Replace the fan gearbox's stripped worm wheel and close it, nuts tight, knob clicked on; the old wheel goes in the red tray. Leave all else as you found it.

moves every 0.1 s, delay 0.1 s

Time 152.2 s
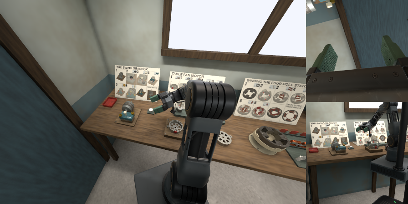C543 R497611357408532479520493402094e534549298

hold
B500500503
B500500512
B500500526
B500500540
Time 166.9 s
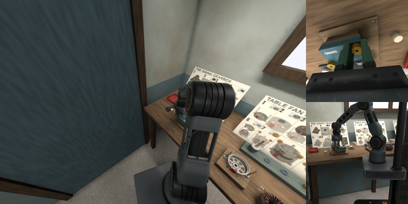C543 R545647368500600501437499578019e534549299

hold
hold
R500500500500500500500
hold
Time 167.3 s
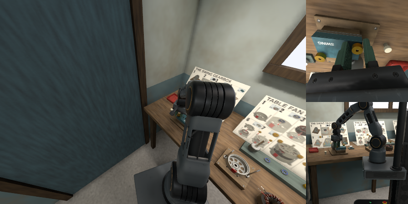C543 R545647368500600501417500556029e534549299

R500500500500504500500
R500500500500523500500
R500500500500544500500
R500500500500555500500
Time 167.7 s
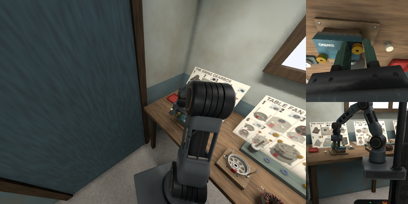C543 R545647368500600501425500566029e534549299

R500500500500557500500
R500500500500556500500
R500499500500556500500
R500499500500557500500
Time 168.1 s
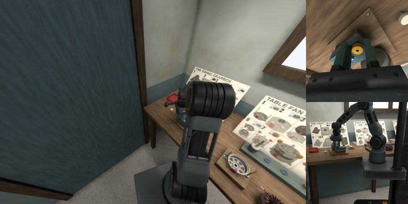C543 R545647368500600501497499600029e534549299

R500500500500557500500
R500500500500557500500
R500500500500556500500
R500500500500556500500
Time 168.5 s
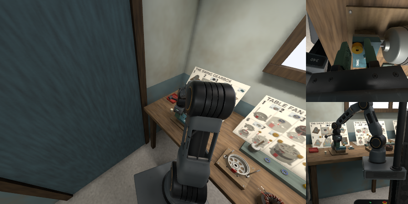C543 R545647368501600501572499569029e534549299

R500500500500557500500
R500500500500557500500
R500500500500557500500
R500500500500557500500
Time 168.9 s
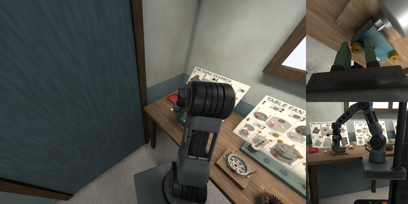C543 R545647368501600501600499504029e534549299

R500500500500556500500
R500500500501556500500
R500500500501557500500
R500500500500557500500
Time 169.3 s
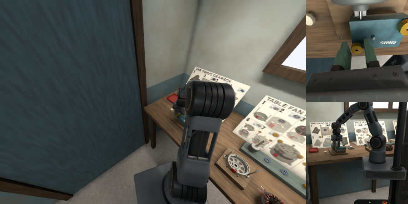C543 R545647368501600501563500422029e534549299

R500500500500556501500
R500500500500556501500
R500500500500557500500
R500500500500557500500
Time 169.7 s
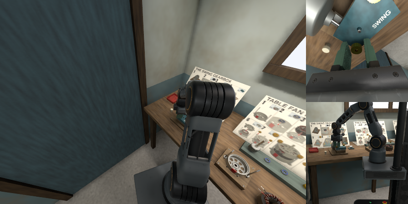C543 R545647368500600500485500401029e534549299

R500500500500557500500
R500500500500556500500
R500500500500552500500
R500500500500533500500
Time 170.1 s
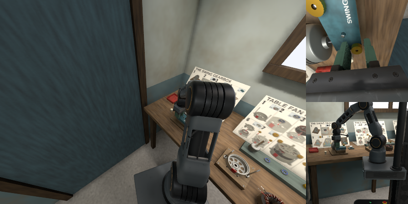C543 R545647368500600500417500445029e534549299

R500500500500513500500
hold
R500500500500500500471
hold
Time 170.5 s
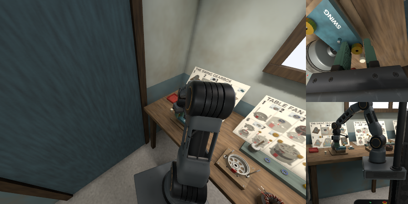C543 R545647368500600500404500472029e534549299

hold
hold
hold
hold
hold
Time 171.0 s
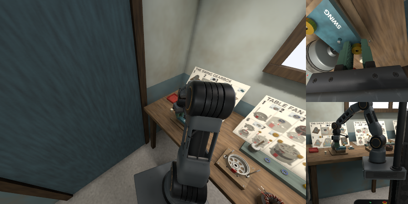C543 R545647368500600500404500472020e534549299

hold
R500500500500477500500
R500500500500453500500
R500500500500444500500
R500500500500444500500
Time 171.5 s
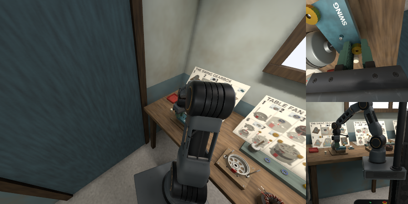C543 R545647368500600500418500443019e534549299

R500500500500444500500
R500500500500443500500
R499500500500443500500
R499500499500443500500
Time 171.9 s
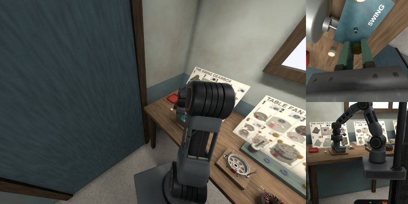C543 R545647368500600500487500401019e534549299

R499500499500443500500
R500500499500444500500
R500500499500444500500
R500500499500444500500
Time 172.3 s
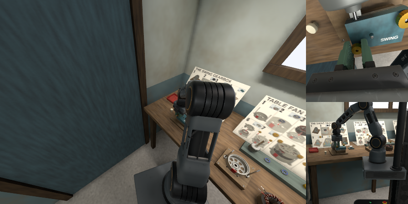C543 R545647368500600501565500424019e534549299

R500500499500443499500
R500500499500443499500
R500500499499444499500
R500500499499444499500
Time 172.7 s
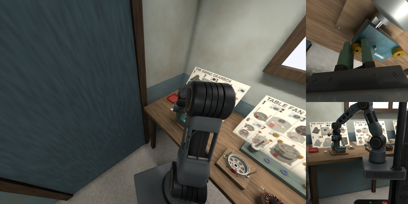C543 R545647368500600502600500497019e534549299

R500500499500443499500
R500500499500443500500
R500500499500444500500
R500500499500444500500
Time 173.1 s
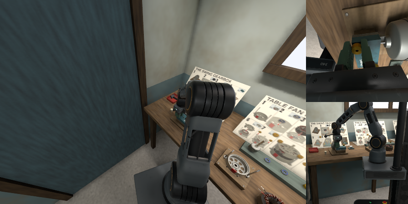C543 R545647368500600501570499572019e534549299

R501500499500443499500
R501500499500443499500
R501500499500443500500
R501500499500444500500
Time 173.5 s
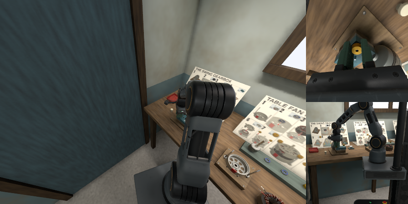C543 R545647368500600501494499600019e534549299

R501500500500444500500
R501500500500447499510
R500500500500466499500
hold
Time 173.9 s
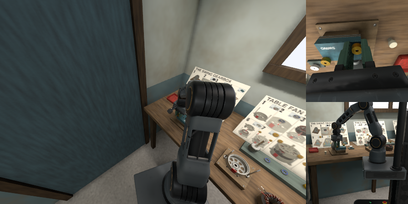C543 R545647368500600501423499564019e534549299

R500500500500498500500
R500500500500500500500
hold
R500499500500504500500
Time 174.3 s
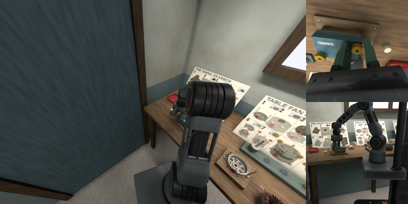C543 R545647368500600501416500555029e534549299

R500499500500523500500
R500500500500544500500
R500500500500555500500
R500500500500557500500
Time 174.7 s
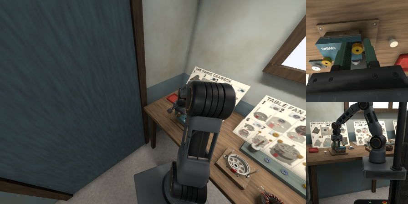C543 R545646368500600501439499579029e534549299

R500500500500557500500
R500500500500556500500
R500500500500556500500
R500500500500556500500
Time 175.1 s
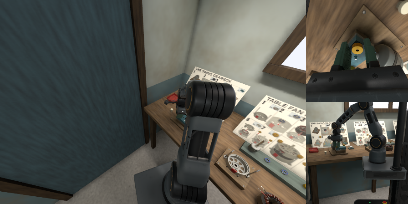C543 R545646368500600501517499598029e534549299

R500500500500557500500
R500500500500557500500
R500500500500556500500
R501500500501557500500
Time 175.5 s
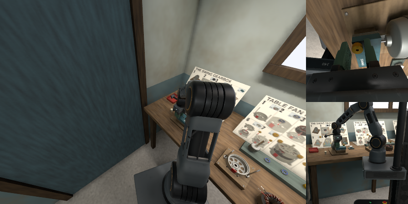C543 R545646368501600501585499553029e534549299

R501500500501557500500
R500500500500556501500
R500500500500556501500
R500500500500557500500
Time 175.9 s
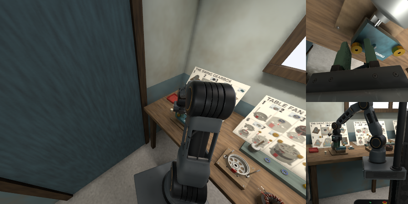C543 R545646368501600501596500474029e534549299

R500500500500557500500
R500500500500557500500
R500500500500556500500
R500500500500556500500
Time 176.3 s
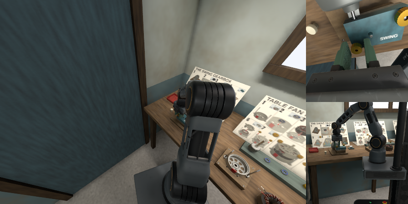C543 R545647368501600501545500411029e534549299

R500500500500556500500
R500500500500557500500
R500500500500557500500
R500500500501556500500
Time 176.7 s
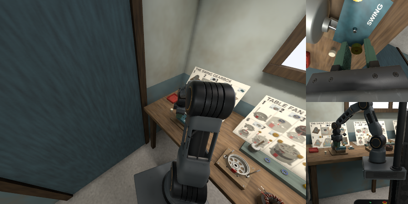C543 R545646368501600500464500407029e534549299

R500500500501556500500
R499500500500553500500
R500500500500534500500
R500500500
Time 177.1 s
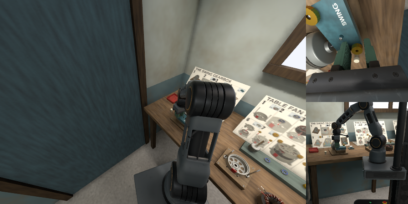C543 R545647368500600501408501462029e534549299

hold
R500500500500500500471
hold
R500499500
hold
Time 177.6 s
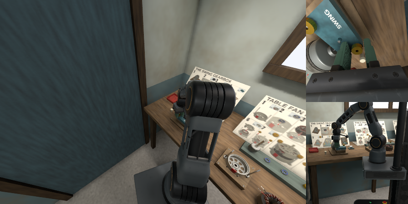C543 R545647368500600501404501472029e534549299

hold
hold
hold
hold
R500500500500477500500
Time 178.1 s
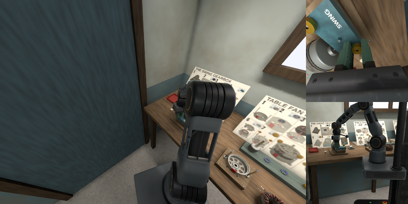C543 R545646368501600501404501472020e534549299

R500500500500454500500
R500500500500444500500
R500500500500444500500
R499500500500443500500
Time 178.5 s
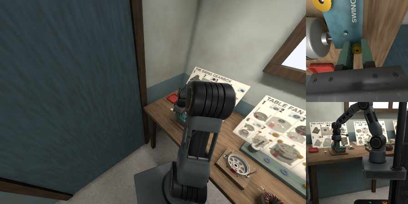C543 R545646368500600501439501420020e534549299

R499500500500443500500
R499500500499443500500
R500500499499444500500
R500500499500444500500
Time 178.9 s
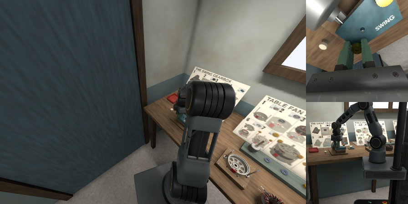C543 R545646368500600501518500402019e534549299

R500500499500443500500
R500500499500443500500
R500500499500444499500
R500500499500443499500
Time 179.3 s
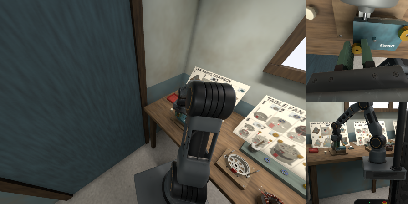C543 R545646368500600501585500447019e534549299

R500500499499443499500
R500500499499444499500
R500500499499444499500
R500500499500443500500
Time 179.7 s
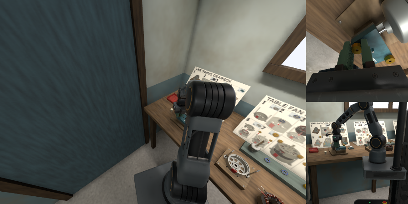C543 R545646368500600501596499527019e534549298

R500500499500443500500
R500500499500443499500
R500500499500444499500
R500500499500444500500
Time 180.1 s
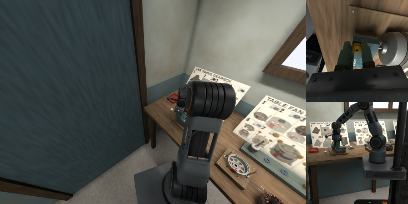C543 R545646368500600501544499590019e534549298

R500500499500443500500
R500500499500443500500
R500500499500443500500
R500500499500443499500
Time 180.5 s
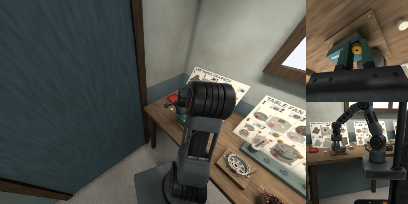C543 R545646368500600501464499593019e534549298

R500500500500447499510
R500500500500467500500
R500500500500488500500
hold
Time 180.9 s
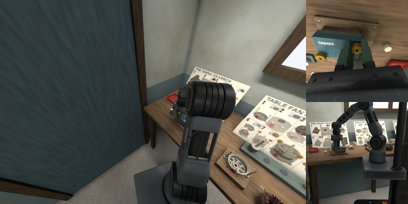C543 R545646368500600501417499556019e534549299

hold
hold
R500500500500504500500
R500500500500523500500
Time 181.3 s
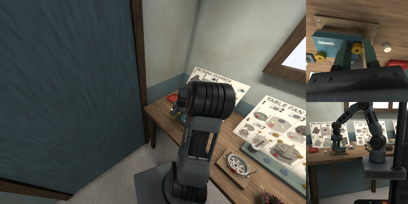C543 R545646368500600501417500556029e534549298

R500500500500544500500
R500500500500554500500
R500500500500556500500
R500500500500557500500
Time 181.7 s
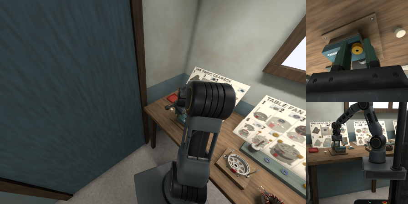C543 R545646368500600501466499594029e534549298

R501500500500557500500
R501500500500557500500
R500500500500557500500
R500500500500556500500
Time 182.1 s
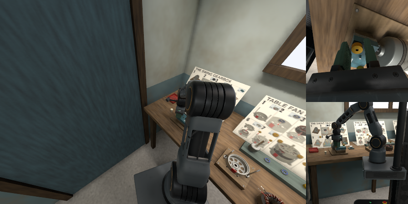C543 R545646368501600501547499588029e534549298

R500500500500556500500
R500500500501556500500
R500500500501557500500
R500500500500557501500
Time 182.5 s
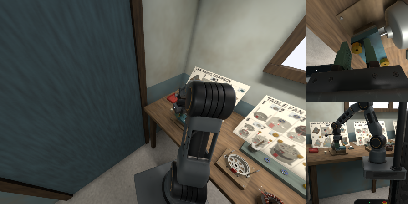C543 R545646368501600501597499525029e534549298

R500500500500556501500
R500500500500556500500
R500500500500557500500
R500500500500557500500
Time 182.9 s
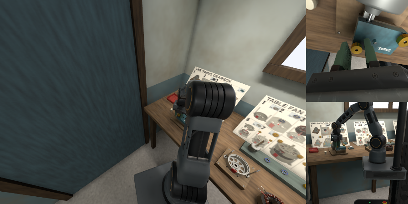C543 R545646368501600501584500445029e534549299

R500500500500552500471
R500500500500533500500
R500500500500513500500
hold
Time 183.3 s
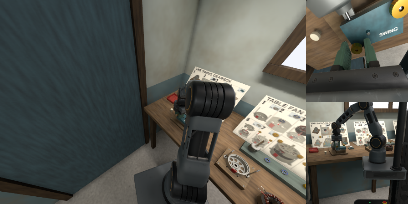C543 R545646368501600500537500407027e534549299

hold
hold
R500500499500496500500
R500500499500477500500
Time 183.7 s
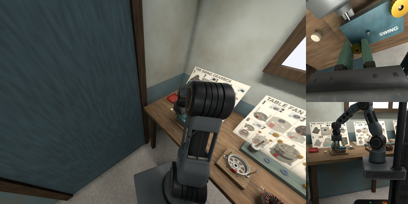C543 R545646368501600500537500407020e534549299

R500500499500455500500
R500500499500445500500
R500500499500443500500
R500500499500443500500
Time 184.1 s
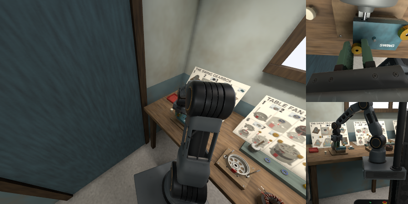C543 R545646368501600501584500447020e534549299

R500500499500443500500
R500500499500442500500
R500500499500442500500
R500500499500443499500
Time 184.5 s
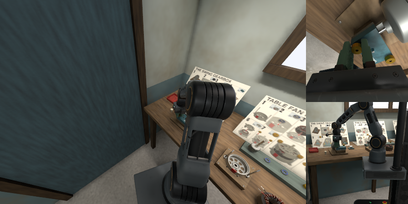C543 R545646368500600501596499527020e534549298

R500500499500443499500
R500500499499442499500
R500500499500443499500
R500500499500443500500
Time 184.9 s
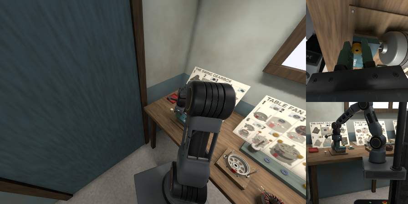C543 R545646368500600501554499584020e534549298

R500499499500443500500
R500499500500443500500
R500498500500443499500
R500497500500443499500
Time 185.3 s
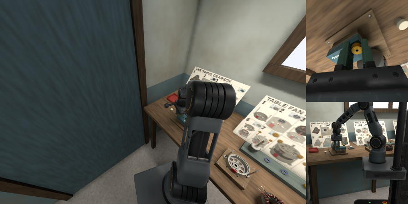C543 R545646368500600501464499593020e534549298

R500497500500447500500
R500498500500467500500
R500500500500488500500
hold
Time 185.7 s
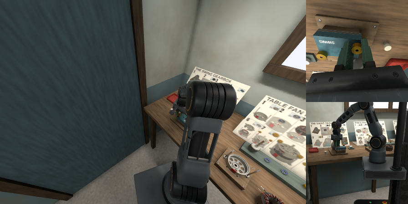C543 R545645368500600501418500557020e534549298

R500500500
R500498500
R500488500500501500500
R499479501500505500500
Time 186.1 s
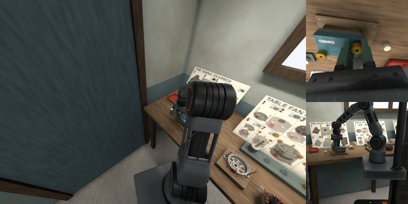C543 R545645368500600501417500556020e534549298

R495478504500518500500
R490484508500533500500
R487495511500544500500
R486505512500549500500
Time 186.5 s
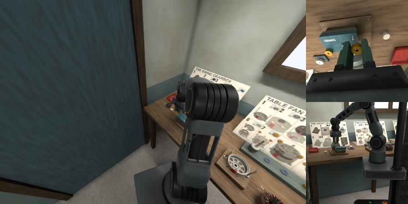C543 R543637370500600501434499575020e533548295

R486512512500550501500
R486515512500551501500
R487518512500551500500
R486520512500551500500
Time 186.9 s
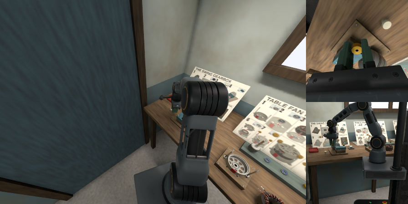C543 R536642375500600501511499599020e532550301

R486521512501551500500
R486522512501551500500
R486524512500551500500
R486526511500550500500
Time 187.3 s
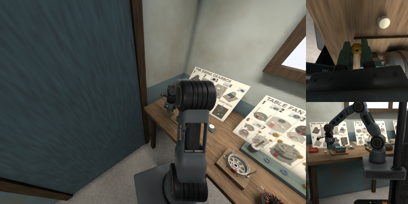C543 R530651381501600501575499566020e530554309

R487526510500546500500
R490525509501540500500
R494520506501525500500
R497514502500511500512
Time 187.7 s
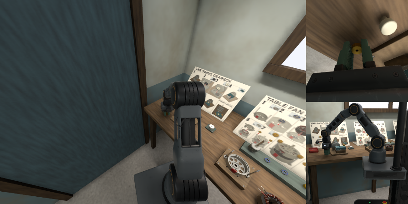C543 R525662385501600500600499509020e528560317

R500507500
R500503500
hold
hold
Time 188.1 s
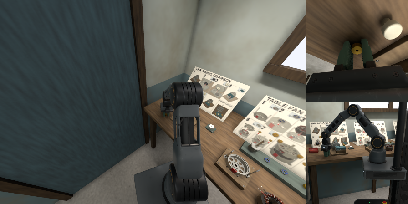C543 R525665385501600500600499504026e527562319

hold
hold
hold
R501489500
R502476499500503500500
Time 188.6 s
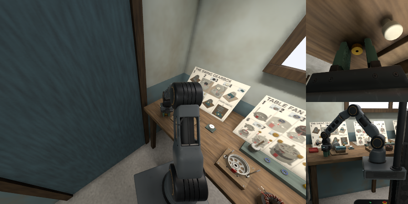C543 R525665385501600500600499504032e527562319

R506464495501515500500
R512460491500528500500
R518464488500539500500
R520472487500546500500
